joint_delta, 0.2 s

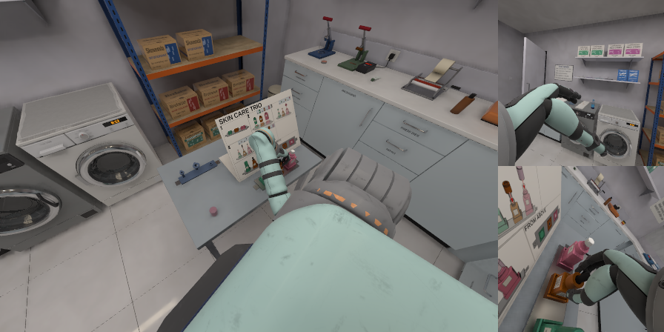R joints 6 4 33 110 19 -145 132, 256 -502 82, 0 0 -100, -53 -85 0, 30, tips 13 18 104, 20 61 105, 5 61 105. L joints -46 55 69 130 117 -44 48, 285 453 470, 65 -61 -46, -76 -51 -40, 81, tips 13 10 103, 18 -89 104, 3 -89 105. Torso joints 411. Base. Head -49 51. Camera 44 -56 658, 41 -47 -78, -75 -66 1

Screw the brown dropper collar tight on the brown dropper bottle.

R500500500500500500500502t500499500i500501500m500501500 B500500500 E500500
